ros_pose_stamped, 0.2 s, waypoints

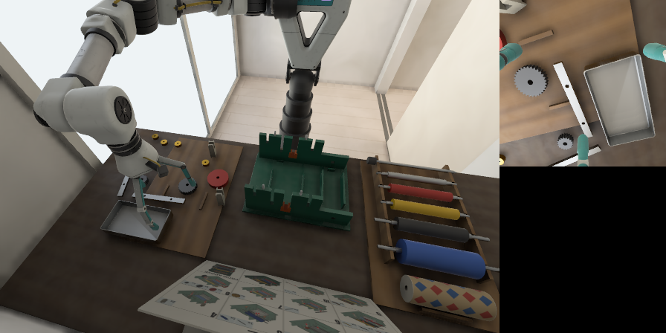R 678 -318 121, -3 1 -100, 67 -74 -3, 154, tips 0 -83 200, 72 42 200, -72 42 200. Base. Camera 940 1 644, -61 -17 -77, -22 97 -4
pose: {position: {x: 0.6783, y: -0.3184, z: 0.1208}, orientation: {x: -0.933, y: -0.359, z: 0.011, w: 0.012}}
gripper: {position: 0.1539}
thumb: {thumb_x: 0.0000, thumb_y: -0.0833, thumb_z: 0.1995}
index: {index_x: 0.0722, index_y: 0.0419, index_z: 0.1998}
middle: {middle_x: -0.0720, middle_y: 0.0419, middle_z: 0.1998}
base: {forward: 0.0000, left: 0.0000, turn_left: 0.000}

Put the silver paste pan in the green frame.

pose: {position: {x: 0.6987, y: -0.3923, z: 0.1061}, orientation: {x: -0.959, y: -0.285, z: 0.003, w: 0.002}}
gripper: {position: 0.1538}
index: {index_x: 0.0721, index_y: 0.0420, index_z: 0.1999}
middle: {middle_x: -0.0719, middle_y: 0.0420, middle_z: 0.1998}
base: {forward: 0.0000, left: 0.0001, turn_left: 0.000}
